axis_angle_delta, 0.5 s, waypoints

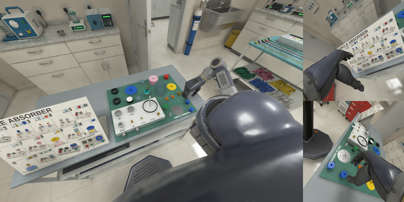R 337 -477 96, 0 1 -100, 24 97 0, 41, tips 15 19 124, 24 75 125, 6 75 125, -10 40 66, -21 39 60. L 319 369 310, 0 0 -100, -100 0 0, 96, tips 15 12 123, 21 -106 124, 4 -106 125, -13 -107 122, -28 -104 102. Base. Head -30 54. Camera 95 -37 630, 51 -30 -81, -50 -86 0

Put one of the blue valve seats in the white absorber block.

right position: -0.2 -1.0 -4.1; rotation: -0.21 0.01 0.98 2.0; gripper: 4.1; thumb: 0.0 0.0 0.0; index: 0.0 0.0 0.0; middle: 0.0 -0.1 0.0; ring: -0.1 0.0 0.0; little: 0.0 0.0 0.0
left position: 0.0 0.0 0.0
base: 0.0 0.0 0.0
